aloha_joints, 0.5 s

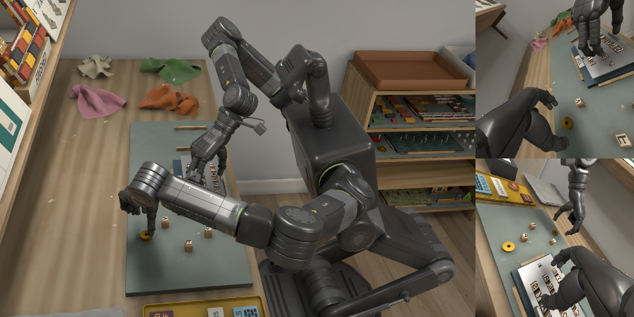R joints 147 20 -97 120 88 -65 75, 426 49 96, 0 -1 -100, 86 51 0, 60, tips 15 8 124, 24 80 125, 6 85 125, -10 40 67, -21 39 60. L joints 136 45 -110 82 134 -66 -46, 597 185 82, 0 0 -100, -26 97 0, 64, tips 15 -6 125, 23 -85 126, 6 -85 125, -10 -40 66, -22 -39 60. Torso joints 94. Base. Camera 592 1049 894, -19 -79 -58, -98 18 8
[2.377, 0.783, -1.918, 1.425, 2.344, -1.149, -0.800, 0.67, 0.015, -0.006, 0.125, 0.023, -0.085, 0.126, 0.006, -0.085, 0.125, -0.010, -0.040, 0.066, -0.022, -0.039, 0.060, 2.564, 0.346, -1.698, 2.099, 1.544, -1.142, 1.312, 0.63, 0.015, 0.008, 0.124, 0.024, 0.080, 0.125, 0.006, 0.085, 0.125, -0.010, 0.040, 0.067, -0.021, 0.039, 0.060, 0.094, 0.000, 0.000, 0.000]

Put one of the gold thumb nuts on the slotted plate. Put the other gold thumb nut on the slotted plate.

[2.376, 0.783, -1.918, 1.426, 2.344, -1.149, -0.800, 0.46, 0.015, -0.017, 0.124, 0.023, -0.076, 0.125, 0.006, -0.076, 0.125, -0.010, -0.040, 0.066, -0.021, -0.039, 0.059, 2.250, 0.245, -1.485, 1.833, 1.841, -1.004, 0.177, 0.50, 0.015, 0.017, 0.124, 0.024, 0.077, 0.125, 0.006, 0.077, 0.125, -0.010, 0.041, 0.066, -0.021, 0.039, 0.059, 0.095, 0.000, 0.000, 0.000]
